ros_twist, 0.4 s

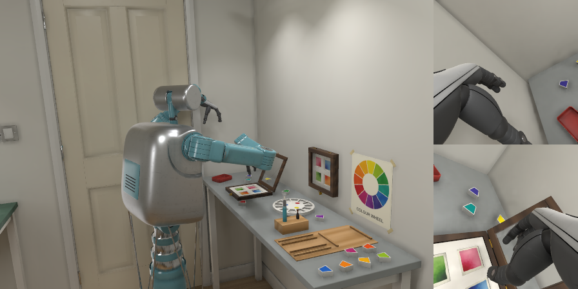R 566 30 117, 7 2 -100, 93 37 7, 29, tips 15 17 124, 15 77 125, 7 43 74. L 550 380 373, 0 0 -100, -100 0 0, 96, tips 15 12 123, 21 -106 124, 4 -106 125. Base. Camera -629 -1401 622, 55 81 -18, 82 -57 -5

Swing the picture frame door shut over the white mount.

right_twist: {linear: {x: 0.177, y: 0.009, z: 0.209}, angular: {x: 0.09, y: -0.30, z: -0.49}}
right_gripper: {position: 0.029}
right_thumb: {thumb_x: 0.000, thumb_y: 0.000, thumb_z: 0.000}
right_index: {index_x: 0.000, index_y: 0.000, index_z: 0.000}
right_middle: {middle_x: 0.000, middle_y: 0.000, middle_z: 0.000}
left_twist: {linear: {x: 0.000, y: 0.000, z: 0.000}, angular: {x: 0.00, y: 0.00, z: 0.00}}
left_gripper: {position: 0.096}
left_thumb: {thumb_x: 0.000, thumb_y: 0.000, thumb_z: 0.000}
left_index: {index_x: 0.000, index_y: 0.000, index_z: 0.000}
left_middle: {middle_x: 0.000, middle_y: 0.000, middle_z: 0.000}
cmd_vel: {linear: {x: 0.000, y: 0.000}, angular: {z: 0.000}}
